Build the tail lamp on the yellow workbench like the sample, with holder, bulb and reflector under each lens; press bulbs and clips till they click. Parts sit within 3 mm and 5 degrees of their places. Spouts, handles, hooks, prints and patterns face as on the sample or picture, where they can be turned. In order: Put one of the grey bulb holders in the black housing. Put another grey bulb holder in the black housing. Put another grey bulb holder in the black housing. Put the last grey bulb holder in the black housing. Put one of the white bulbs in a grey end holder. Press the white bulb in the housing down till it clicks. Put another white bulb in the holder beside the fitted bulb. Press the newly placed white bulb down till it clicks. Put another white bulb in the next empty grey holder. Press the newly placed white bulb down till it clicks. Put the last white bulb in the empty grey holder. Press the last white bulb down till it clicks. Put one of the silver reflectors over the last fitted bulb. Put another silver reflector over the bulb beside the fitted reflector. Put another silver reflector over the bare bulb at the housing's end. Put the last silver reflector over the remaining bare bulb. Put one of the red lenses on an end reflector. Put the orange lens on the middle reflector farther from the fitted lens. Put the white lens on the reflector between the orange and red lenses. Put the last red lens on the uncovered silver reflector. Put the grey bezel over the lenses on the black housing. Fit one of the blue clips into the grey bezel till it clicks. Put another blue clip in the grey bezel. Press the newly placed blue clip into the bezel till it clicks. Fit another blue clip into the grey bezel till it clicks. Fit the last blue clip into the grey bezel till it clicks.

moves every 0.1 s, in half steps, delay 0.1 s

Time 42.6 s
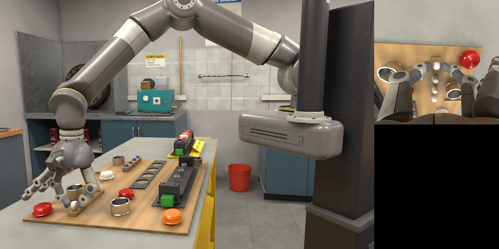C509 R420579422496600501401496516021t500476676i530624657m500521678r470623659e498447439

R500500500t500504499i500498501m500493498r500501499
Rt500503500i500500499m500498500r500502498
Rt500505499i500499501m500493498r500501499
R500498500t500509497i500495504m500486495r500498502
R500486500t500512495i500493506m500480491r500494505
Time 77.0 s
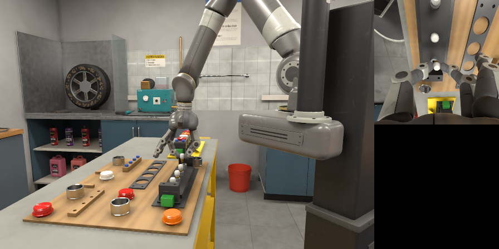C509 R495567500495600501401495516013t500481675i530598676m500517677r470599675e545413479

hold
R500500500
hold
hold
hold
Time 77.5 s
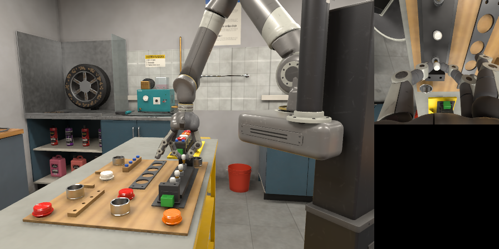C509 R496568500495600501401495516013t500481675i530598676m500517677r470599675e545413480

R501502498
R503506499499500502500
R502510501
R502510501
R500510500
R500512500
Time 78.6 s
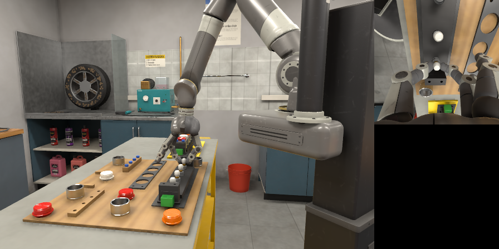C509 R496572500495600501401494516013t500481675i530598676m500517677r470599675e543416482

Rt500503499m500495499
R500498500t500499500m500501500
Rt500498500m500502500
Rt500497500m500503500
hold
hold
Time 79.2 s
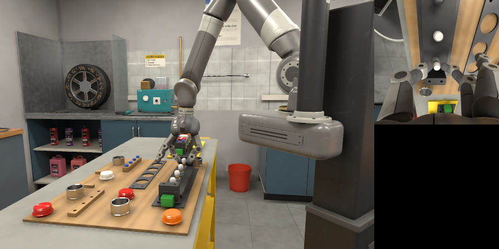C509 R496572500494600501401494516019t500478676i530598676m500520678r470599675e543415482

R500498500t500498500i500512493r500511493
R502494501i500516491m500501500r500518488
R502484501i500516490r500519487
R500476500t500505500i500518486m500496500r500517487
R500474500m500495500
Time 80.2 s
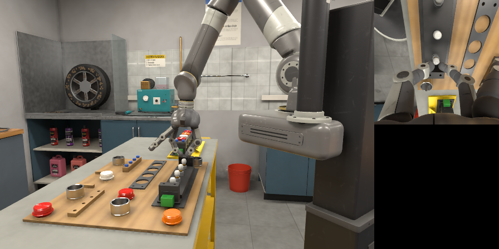C509 R496565500494600501401494516009t500483676i530625657m500515678r470625657e547412479

Rt500505500m500495500
Rt500505500m500495500
Rt500504498i500499501m500494497r500499501
Rt500517492i500495505m500474487r500495504
Rt500521489i500493506m500468482r500493506
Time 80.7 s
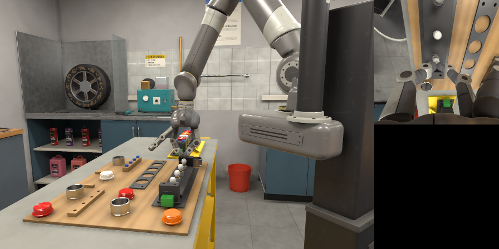C509 R496565500494600501401494516000t500489676i530625657m500509678r470625657e547412479

R500506500t500515494i500493506m500478489r500493506
R498512499t500508496i500492506m500488494r500492506
R498516499t500501499i500492506m500497499r500492506
R500518500t500500499i500492506m500498499r500492506
R502520501t500500499i500492505m500498499r500492505
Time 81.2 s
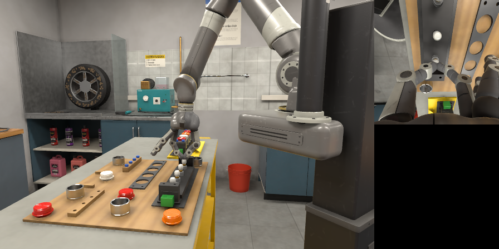C509 R496568500495600501401495516000t500490675i530614665m500508678r470614666e546413480

R503524499t500503499i500499501m500494498r500498501
R503530499i500503497r500503497
R503532499i500506495r500507495
Rt500503500i500506496m500492498r500507495
Rt500502500m500493498
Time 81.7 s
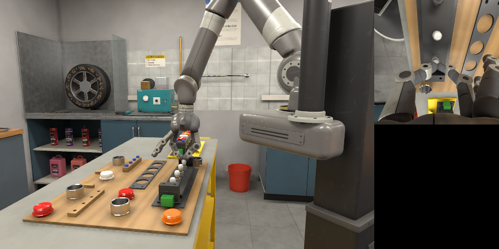C509 R496569500494600501401494516000t500490674i530611667m500510677r470611667e544414481

Rt500503500i500503498m500492498r500504497
Ri500503497m500491498
R501528498
R501514498t500504500i500506495
R500498500
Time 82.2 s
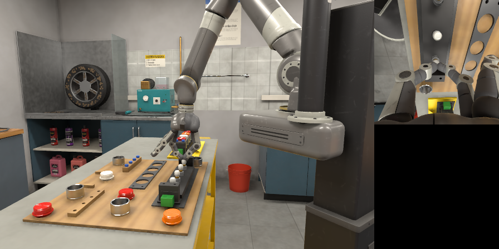C509 R496569500494600501401494516000t500490674i530614666m500510677r470617663e544414480

R502486501
R503478504t500503500i500505496
R510476520t500495501i500505496m500502500r500503498
R519484544t500478501i500505496m500520501r500505496
R532500574t500469500i500505496m500532500r500506495
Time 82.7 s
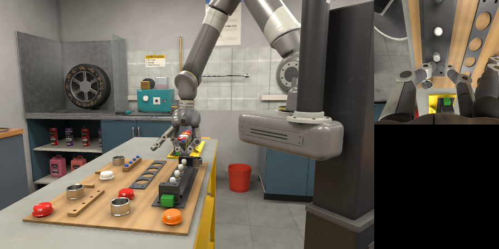C509 R498564503495600501401494516000t500487676i530621661m500510678r470619662e548412479

R540512598t500471500m500530500r500505496
R541528601
R537538590501500498500i500502498
R529536566
R518528542
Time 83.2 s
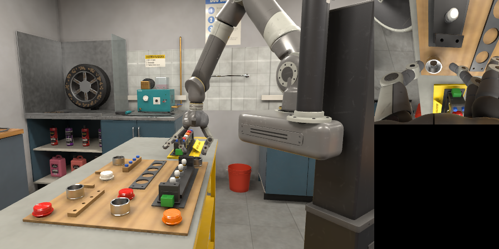C509 R508570528495600500401495516062t500456676i530623659m500542678r470625657e554418493

R510514520
R503504508
hold
hold
hold
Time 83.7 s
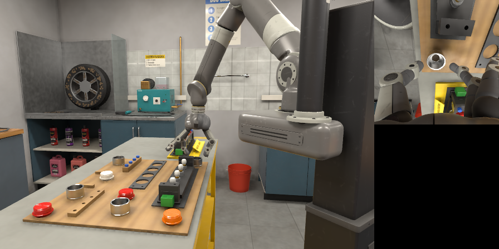C509 R510573532495600501401495516064t500455676i530623659m500542678r470625657e554421498

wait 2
R499512497498502499500
R497524496
R498528499
R500528500t500505500i500502498m500496500
R501524498m500495500
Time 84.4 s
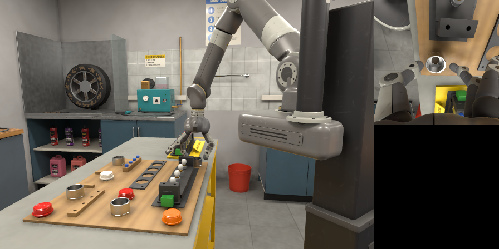C509 R509577532496600500401496517064t500455676i530623659m500542678r470625657e552424500

R500516500t500505500m500495500
Rt500505500m500495500
Rt500504499i500502498m500495499r500499501
Rt500508498i500499501m500489498r500496503
Rt500512497i500495504m500483496r500492507
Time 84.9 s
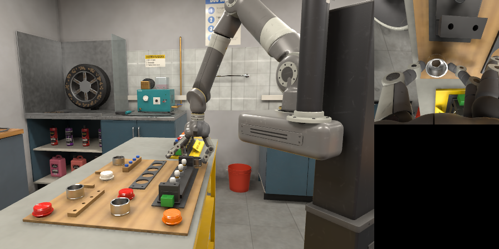C509 R509581532496600500401496517053t500461676i530622660m500537678r470625657e551426501

R500498500t500512497i500492506m500482496r500492506
R500484500t500512498i500491507r500492506
R499466497i500492506r500492506
R496438485i500492505r500492505
R487418467i500496503r500492505
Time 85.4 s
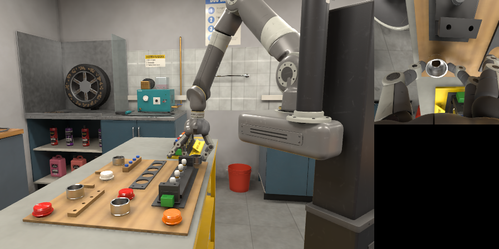C509 R509577531496600500401496517048t500463676i530612667m500534678r470614666e552424499

R471422434t500512497i500497502r500492505
R459440404i500496502r500492505
R456468396i500499501r500492504
R459490404i500499501m500482495
R469508428i500498501r500496502
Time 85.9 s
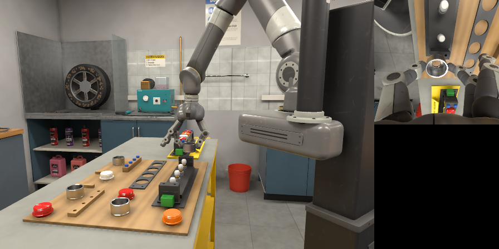C509 R502560515495600501402495517048t500463676i530605672m500535678r470602673e554411482

R480516453i500500499r500496502
R490514478
R496506494
hold
hold
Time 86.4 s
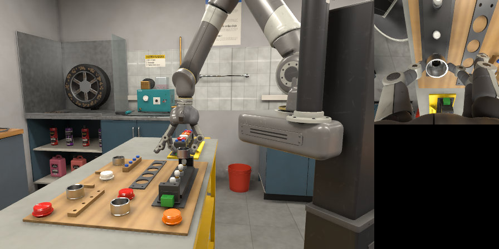C509 R496562500496600500401496517048t500463676i530601675m500535678r470595676e549411478

hold
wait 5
R504506497
R505512498
R503522499
R503530499
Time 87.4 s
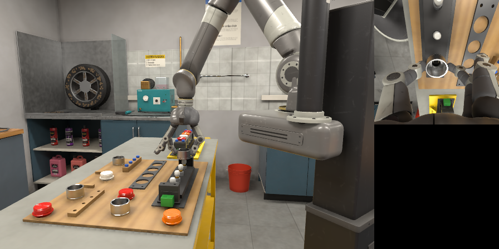C509 R496564500496600500401496517048t500463676i530601675m500535678r470595676e548411478

R501532498
R500530500
R500526500
R500522500
R500518500
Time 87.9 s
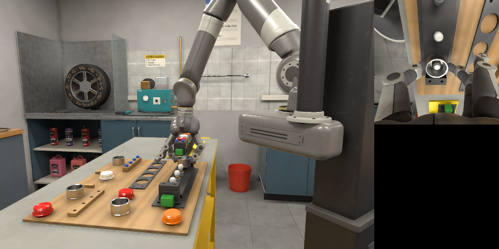C509 R497572500496600500401496517048t500463676i530601675m500535678r470595676e543416482

R502514501
hold
R500502500
hold
hold
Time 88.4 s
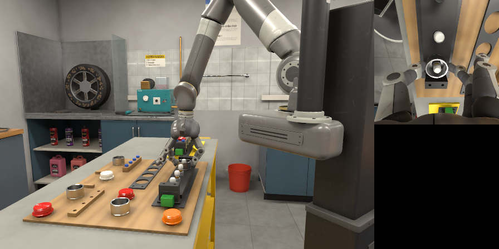C509 R497575500496600500402496517048t500463676i530601675m500534677r470595676e541417483

Rt500506499i500504498m500491498
R500500500t500501500i500501500m500499500
Rt500498500m500501500
Rt500497500m500502500
Rt500496500m500503500
Rt500494500i500508495m500506500r500508496
